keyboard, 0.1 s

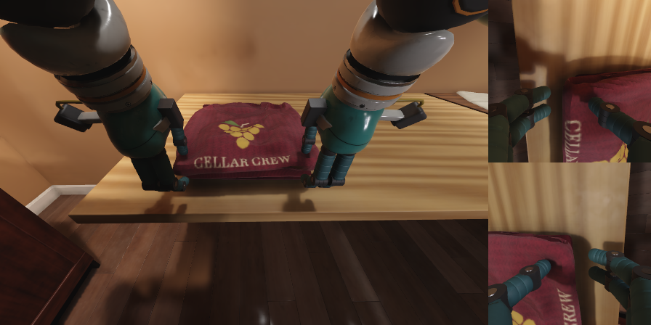R 118 178 230, 1 92 40, -1 40 -92, 43, tips 0 -31 146, 12 29 146, -12 30 146. L -112 174 219, 1 91 41, -1 -41 91, 43, tips 0 30 145, 12 -30 146, -12 -29 146. Base. Head 0 38. Camera 250, 0 62 79, 100 0 0

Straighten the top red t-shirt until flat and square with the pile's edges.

R> r3 s5 L> r4 s3
